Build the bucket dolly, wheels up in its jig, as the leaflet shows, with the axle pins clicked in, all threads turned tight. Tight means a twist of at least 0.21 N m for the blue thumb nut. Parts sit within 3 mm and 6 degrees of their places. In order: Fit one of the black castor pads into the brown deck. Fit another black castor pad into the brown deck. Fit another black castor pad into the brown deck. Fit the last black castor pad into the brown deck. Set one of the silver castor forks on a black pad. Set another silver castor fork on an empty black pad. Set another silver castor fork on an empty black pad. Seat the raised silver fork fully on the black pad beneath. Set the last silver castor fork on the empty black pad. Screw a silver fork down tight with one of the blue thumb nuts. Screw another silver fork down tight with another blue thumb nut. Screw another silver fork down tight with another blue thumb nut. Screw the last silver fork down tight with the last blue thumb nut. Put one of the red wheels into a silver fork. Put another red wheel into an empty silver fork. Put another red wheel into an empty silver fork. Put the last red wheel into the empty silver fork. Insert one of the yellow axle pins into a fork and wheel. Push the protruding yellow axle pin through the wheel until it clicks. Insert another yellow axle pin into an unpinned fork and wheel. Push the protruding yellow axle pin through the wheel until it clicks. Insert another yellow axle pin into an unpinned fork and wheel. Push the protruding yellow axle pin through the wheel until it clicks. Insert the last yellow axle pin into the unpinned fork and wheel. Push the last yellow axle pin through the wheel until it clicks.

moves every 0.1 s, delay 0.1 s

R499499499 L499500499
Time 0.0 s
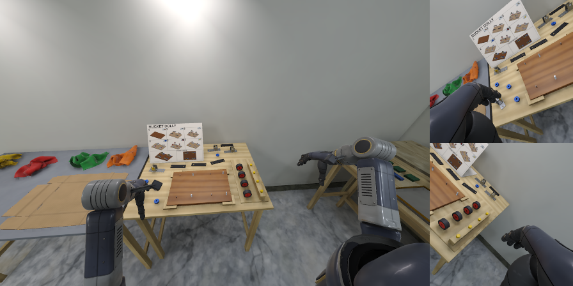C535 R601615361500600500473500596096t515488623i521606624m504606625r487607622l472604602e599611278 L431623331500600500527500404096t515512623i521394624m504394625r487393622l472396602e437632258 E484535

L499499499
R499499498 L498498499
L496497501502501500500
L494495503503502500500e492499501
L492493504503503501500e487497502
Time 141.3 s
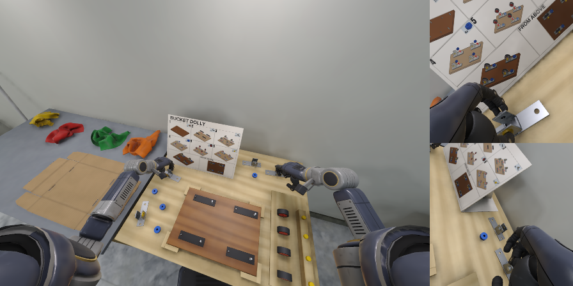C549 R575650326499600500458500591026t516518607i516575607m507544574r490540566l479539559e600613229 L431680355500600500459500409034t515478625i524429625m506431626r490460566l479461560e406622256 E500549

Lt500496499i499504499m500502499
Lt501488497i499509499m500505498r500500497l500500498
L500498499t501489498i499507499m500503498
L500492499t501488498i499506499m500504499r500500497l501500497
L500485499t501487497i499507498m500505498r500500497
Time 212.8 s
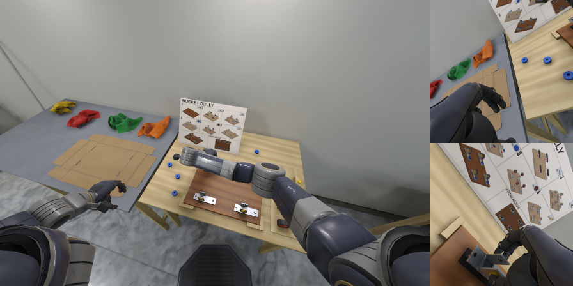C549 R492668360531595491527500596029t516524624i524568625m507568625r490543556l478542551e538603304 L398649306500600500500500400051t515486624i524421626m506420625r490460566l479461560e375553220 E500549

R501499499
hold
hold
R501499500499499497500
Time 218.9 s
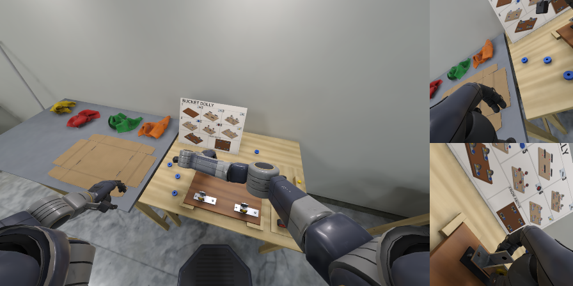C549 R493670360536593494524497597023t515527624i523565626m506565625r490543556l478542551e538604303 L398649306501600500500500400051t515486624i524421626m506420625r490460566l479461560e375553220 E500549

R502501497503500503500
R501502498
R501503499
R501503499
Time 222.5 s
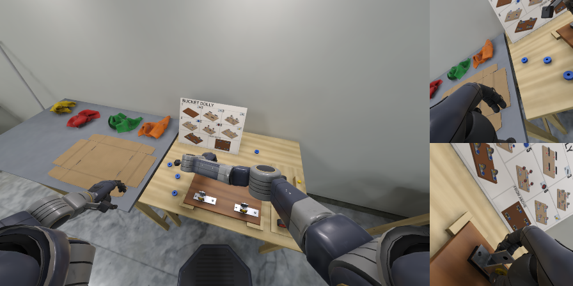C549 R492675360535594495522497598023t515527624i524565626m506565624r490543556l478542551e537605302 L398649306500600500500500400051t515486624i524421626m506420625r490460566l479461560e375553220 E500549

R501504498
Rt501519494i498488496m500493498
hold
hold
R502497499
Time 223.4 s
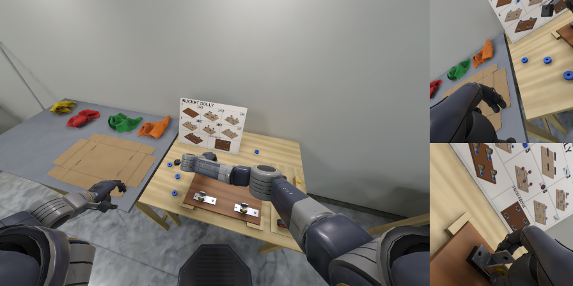C549 R492672360535594495522497598023t514528624i524565625m506565625r490543556l478542551e538604303 L398649306500600500500500400051t515486624i524421626m506420625r490460566l479461560e375553220 E500549

R501489499
R501493499
hold
hold
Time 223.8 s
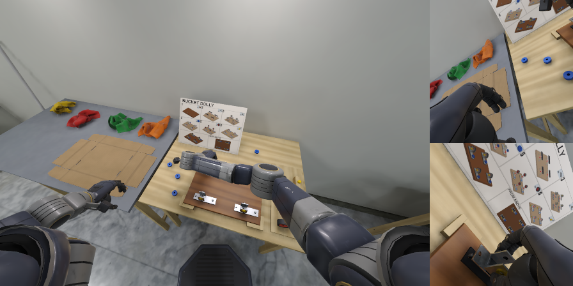C549 R492669360535594495522497598023t514528624i524565625m506565625r490543556l478542551e539604303 L398649306500600500500500400051t515486624i524421626m506420625r490460566l479461560e375553220 E500549

R502501499502500500500
R503503499503499501500
R504504499503499502500
R504504499503500503500
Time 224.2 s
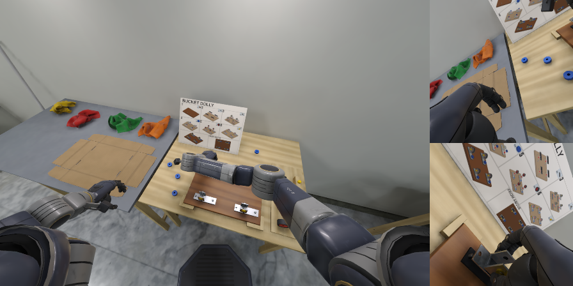C549 R493671360533594499521494598023t514528624i524565625m506565625r490543556l478542551e541605303 L398649306500600500500500400051t515486624i524421626m506420625r490460566l479461560e375553220 E500549

hold
hold
hold
R501500499
R502502500500499501500t503518495
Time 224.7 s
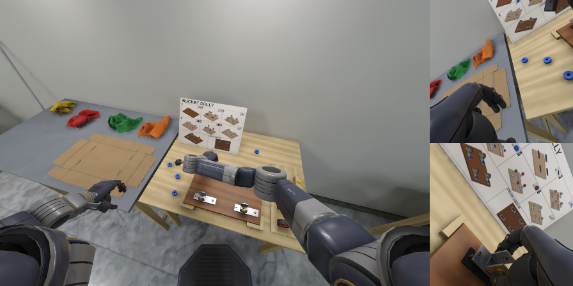C549 R493672360532595500522493597023t514528624i524565625m506565625r490543556l478542551e542606302 L398649306501600500500500400051t515486624i524421626m506420625r490460566l479461560e375553220 E500549

R502503499
R502504499501500501500
R501505499
R501507499
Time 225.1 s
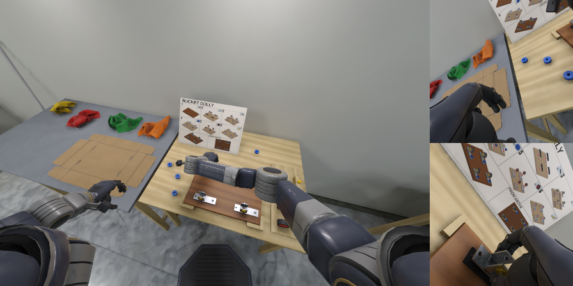C549 R493674360531595501521492597023t515527624i524565625m506565625r490543556l478542551e542607302 L398649306500600500500500400051t515486624i524421626m506420625r490460566l479461560e375553220 E500549

R501508499
R502509499
R502507499
R501503499
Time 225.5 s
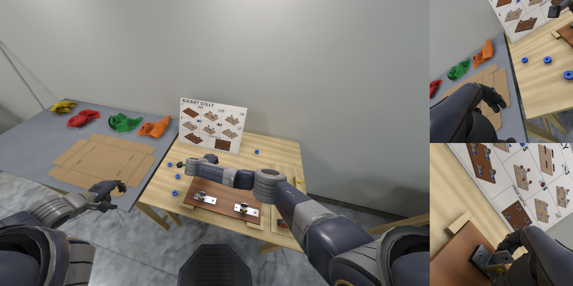C549 R494678360531595501521493597023t515527624i524565625m506565625r490543556l478542551e541608301 L398649306500600500500500400051t515486624i524421626m506420625r490460566l479461560e375553220 E500549

hold
hold
Rt501509498i499494499m500496499 Lt500498500i500501500m500501500
Rt500499500i500499500m500499500 Lt501491499i500505499m500504499r500500499l500499499
R502501499t500498500i500501500m500501500 Lt500498500i500502500m500501500r499500500l500499500
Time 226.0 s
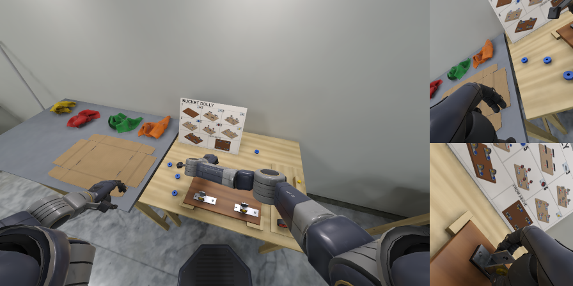C549 R493678361531595501521492597024t515526624i524566626m506566625r490543556l478542551e541608301 L398649307500600500500500400046t515483624i524422626m506422625r490460566l479461559e375553220 E500549

Rt500498500i500503500m500503500 Lt500491499i499505499m500505499r500500499l500500499
Rt500497500i500504500m500504500 Lt499501500i500501500m500502500r500500501l500500501
Rt500492500i500509500m500508500r500499502l500499501 Lt500495500i500503500m500503500r501500500l501500500
Rt500488500i500513499m500513500r500496504l500499503 Lt500503501i500499501m500500501r500500501l500500501
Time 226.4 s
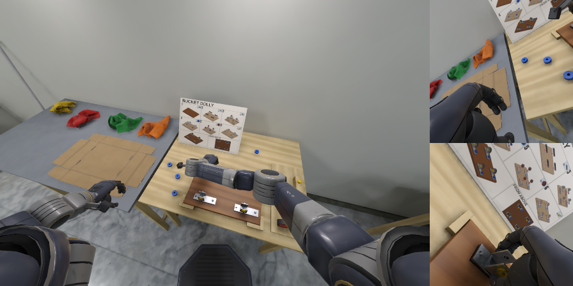C549 R494678360531595501521492597034t514522624i524571626m506571625r490543556l478541551e541608301 L398649306500600500500500400039t515479624i524426625m506425625r490460566l479461559e375553220 E500549

Rr500499505l500499503 Li500499500
Ri500505500r500499503l501499505 Lm500499500
Rr500501504
Rl500500503 Lt500501500
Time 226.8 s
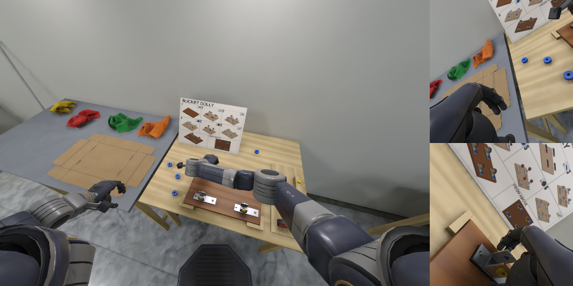C549 R494678360531595501521492597053t514512624i524581625m506581625r490541562l478540556e541608301 L398649306500600500500500400041t515481624i523425625m506425625r490460566l478461560e375553220 E500549

Rr500501503l500500502
Rr500500502 L504499502
L509499506500501501500
Rr500499501l501500501 L516500513500502501500
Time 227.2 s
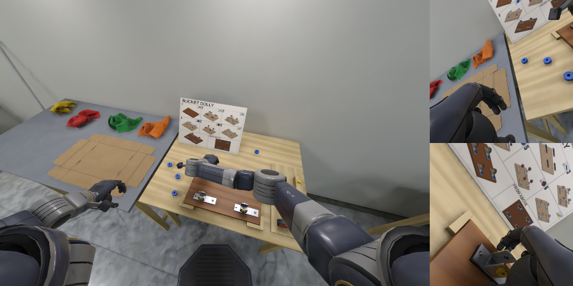C549 R494678360531595501521492597054t514512624i524581625m506581625r490541565l478540558e541608301 L400649308500600500499500400042t515481624i523425625m506425625r490460566l478461560e375554221 E500549

Rr500499501 L524501521500503500500
R501496500l500499501e500495503 L531503529500504500500
R501489500 L537506534500505500500e493531540
R505480498500499501500 L539508536500506500500e497531548
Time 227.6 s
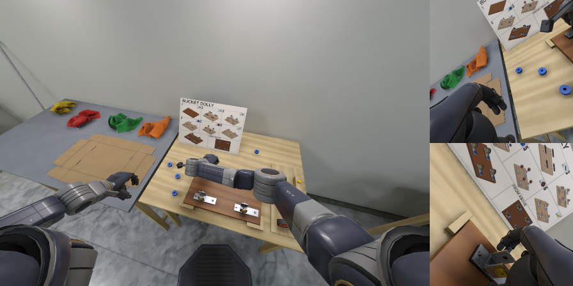C549 R494676361531595501521492597054t514512624i524581625m506581625r490540566l478539560e542607302 L412651320500600500493500400042t515482624i523425625m506425625r490460566l478461560e372566234 E500549

R512473494499497501500 L540510536500506500500e502530552
R525472489499495502500l501500500 L540511536501506500500e506528550
R539476483500492504500 L540514535501506500500e511526551
R547481479500490505500 L538518534501506501500
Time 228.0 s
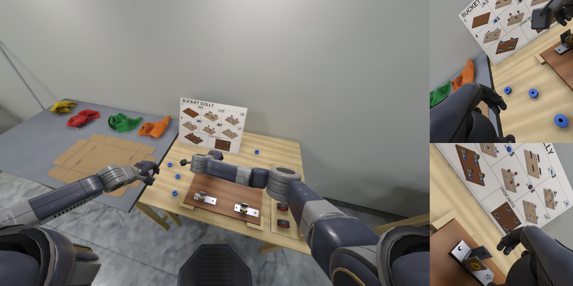C549 R504665356527596503514493599054t514512624i524581625m506581625r490540566l479539560e560608300 L429657336500600500484500401042t515482624i523425625m506425625r490460566l478461560e374578256 E500549

R550484478499489505500e566507471 L536524532501506500500
R551485478498488505500e564501466 L530530527501506500500
R550486478498488505500e562497460 L523534522501505500500
R550487478498488506500e559490456 L515532515501503500500
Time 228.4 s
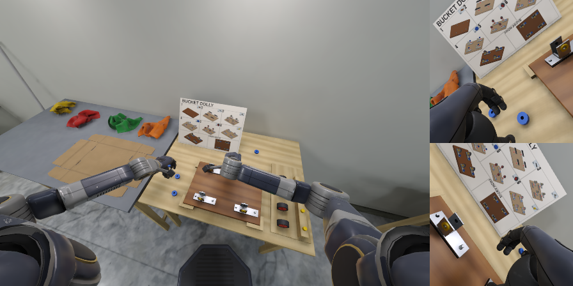C549 R524658347518598505496495600054t514512624i524581625m506581625r490540566l479539560e588610285 L442669349500600500476500403042t515482624i523425625m506425625r490460566l478461560e382589272 E500549

R550487479498487506500e556482453 L508525507501502500500
R551487479497487505500e552473452 L503515502501502500500
R551488478497487505500e547464453 L501506500
R550488478497488505500e542456454 L500501499
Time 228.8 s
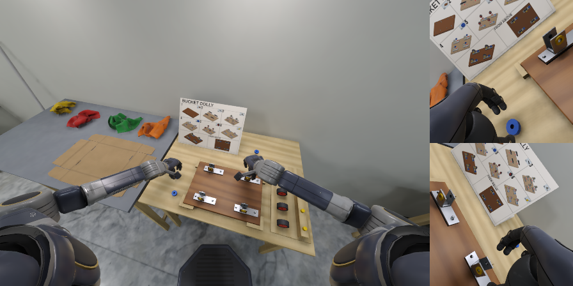C549 R546653338509599505477497597054t514512624i524581625m506581625r490540566l479539560e611599263 L444677351500600500473500404042t515482624i523425625m506425625r490460566l478461560e386593275 E500549

R550489479497489505500e535448458
R549491480497489505500e527442465
R545493482497491504500e520440474
R538495486498493503500e512446485
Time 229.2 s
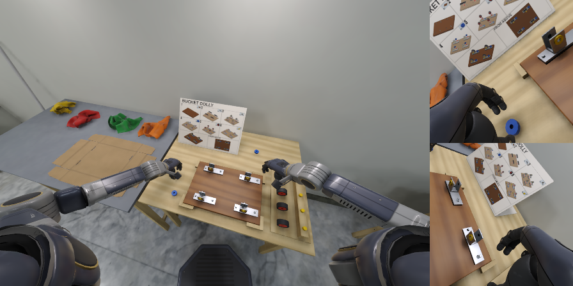C549 R566649329502600502462499592054t514512624i524581625m506581625r490540566l479539560e624575247 L444677351500600501473501404042t515482624i523425625m506425625r490460566l478461560e386593275 E500549

R528497490498495502500
R517498494
R507499497
R501500498500500500500
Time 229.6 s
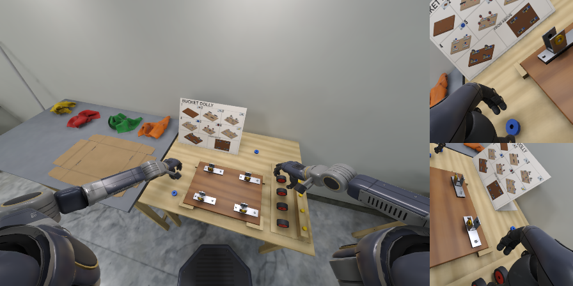C549 R575649327500600500458500591054t514512624i524581625m506581625r490540566l479539560e625563244 L444677351500600501473501404042t515482624i523425625m506425625r490460566l478461560e386593275 E500549

hold
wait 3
R498499500 L498499500
hold
hold
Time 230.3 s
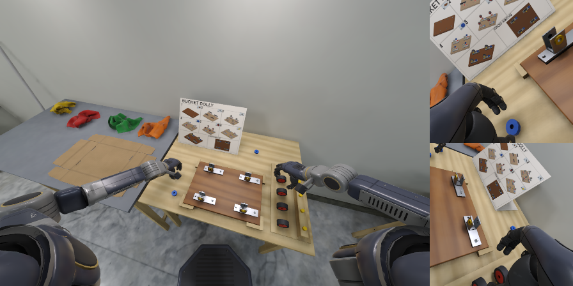C549 R574649327500600500458500591054t514512624i524581625m506581625r490540566l479539560e625564245 L444677352500600501473501404042t515482624i523425625m506425625r490460566l478461560e386593275 E500549

hold
L500508498
L499517497
L499518497499500500500
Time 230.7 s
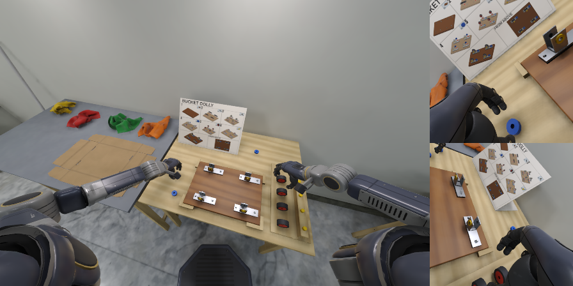C549 R574649327500600500458500591054t514512624i524581625m506581625r490540566l479539560e625564245 L444680351500600500473500404042t515482624i523425625m506425625r490460566l478461560e387596275 E500549

L499513498
L500507499
hold
hold
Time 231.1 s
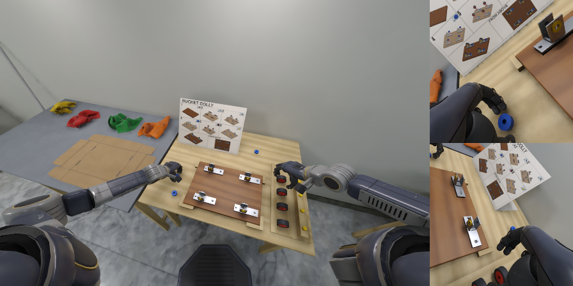C549 R574649327500600500458500591054t514512624i524581625m506581625r490540566l479539560e625564245 L444685351500600499473500404042t515482624i523425625m506425625r490460566l478461560e388597275 E500549

hold
L500500499t500495500i500504500m500505500
L500501500
Lt500495500i500504500m500505500
Lt500496500i500504500m500505500
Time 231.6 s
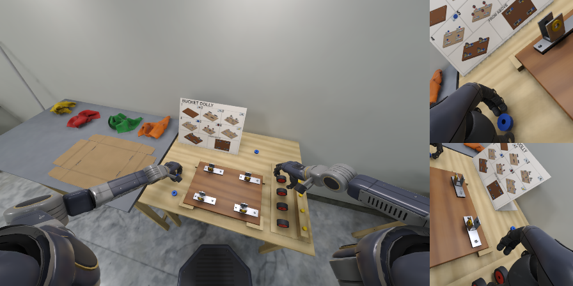C549 R574649327500600500458500591054t514512624i524581625m506581625r490540566l479539560e625564245 L444685351500600500473500404033t515477624i523429625m506430625r490460566l478461560e388598275 E500549

L499500499t500496500i500504500m500505500
Lt500496500i500504500m500505500
Lt500495500i500504500m500505500
L500500499t500495500i500504500m500502500
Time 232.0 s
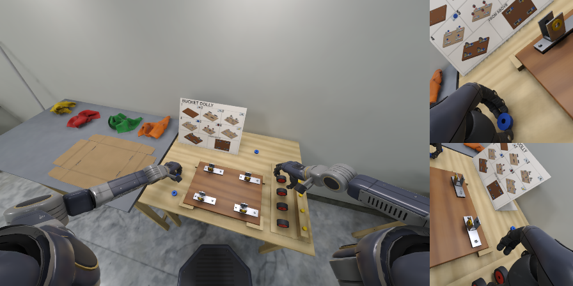C549 R574649327500600500458500591054t514512624i524581625m506581625r490540566l479539560e625564245 L443685351500600500473500404024t515473625i524433625m506435625r490460566l478461560e388598275 E500549

Lt500501500i500505500m500499500
Lt500494499i500502500m500503499r500500499l501500499
L500499499t501486496i499505498m500507497r500500497l501500497
L500493499t502482495i499505498m500508497
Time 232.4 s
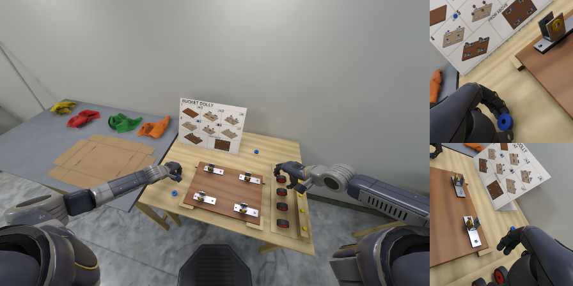C549 R574649327500600500458500591054t514512624i524581625m506581625r490540566l479539560e625564245 L444685351500600500473500404022t515472625i524435626m506435625r490460565l479461559e388598275 E500549

L500484499i499506498r500500497l501500497
L503473497i499508498m499508497r500500497l501500497
L508464495t501484495m499509497r500500497e491484501
L513457492r500500497l500500498e491481503
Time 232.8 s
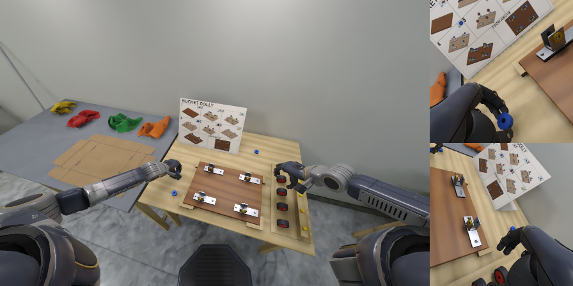C549 R574649327500600500458500591054t514512624i524581625m506581625r490540566l479539560e625564245 L445674350500600500473500404021t516471624i524435625m506436625r490460561l479461555e385593275 E500549

L518453490t501482495i499509498r500500497l500500498e493481505
L525455487t501480494i499510497m500510496l500500498e498487508
L532461483500500500500t501479493i498511497m500511496r500499498l500499498e503493512
L539470480e510502516
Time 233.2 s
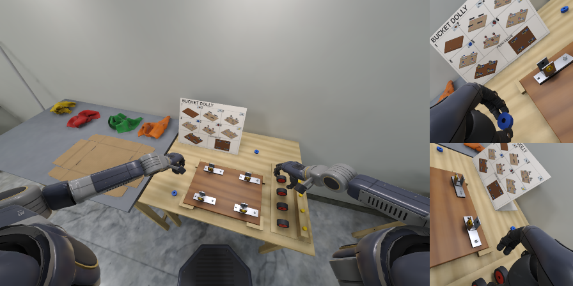C549 R574648327500600500458500591054t514512624i524581625m506581625r490540566l479539560e625564245 L456655345500600500473500404020t516471624i524435625m506436625r490460558l479460553e384587277 E500549

L544478478r500499499l500499499e517509520
L547487476e523514523
L548493475r499499499l500499499e529518525
L549497475t500482495i499510497m500509497e534520525
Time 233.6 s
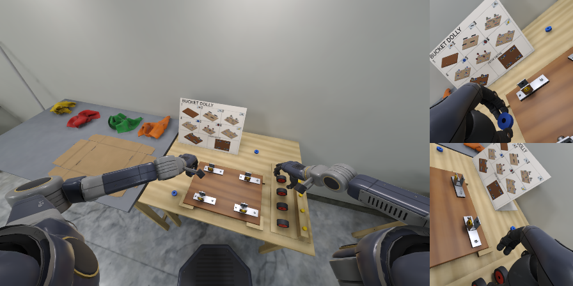C549 R574648327500600500458500591054t514512624i524581625m506581625r490540566l479539560e625564245 L476649335500600500474500404020t516471624i523435625m506437625r490459557l478459552e393593287 E500549

L549499475t501480493i499511496m500510496r500499499e539519525
L549500475e543517524
L549500475t501481494i499510497m499509496r500498499e547516522
L548500475t500483495i499508498m499508497e550515519
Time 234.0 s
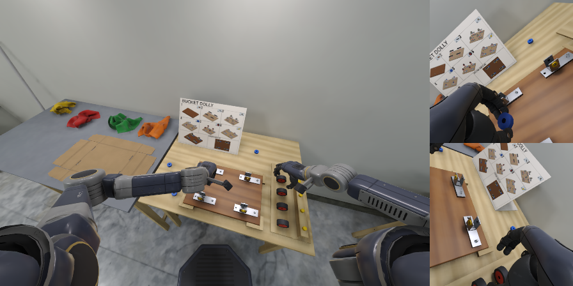C549 R574649327500600500458500591054t514512624i524581625m506581625r490540566l479539560e625564245 L498649325500600500473500404020t516471624i524435625m507437625r490458556l478459551e412601297 E500549

L548501474t500485495m499507497e552513516
L548501475t500483495i498509498m500508497e553510512
L548503475t501481494i498510497m500509496e554508508
L547507475t501479493i498511497m500510496e553507503
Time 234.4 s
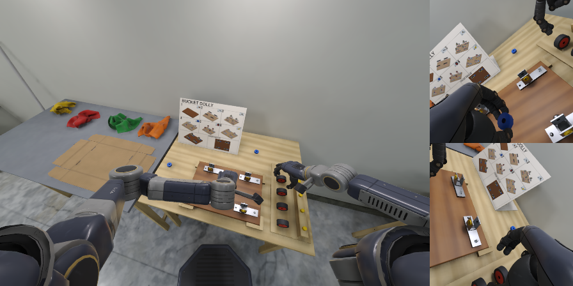C549 R574649327500600500458500591054t514512624i524581625m506581625r490540566l479539560e625564245 L519649314500600500474500404020t515471624i524435625m506437625r490457556l478459551e435605303 E500549

L546512475t501482494i499509497m500509496e551506498
L542521478t501480494i499510497e545506494
L537530481t501479493i498511497m499510496e538507490
L529536485e529508488
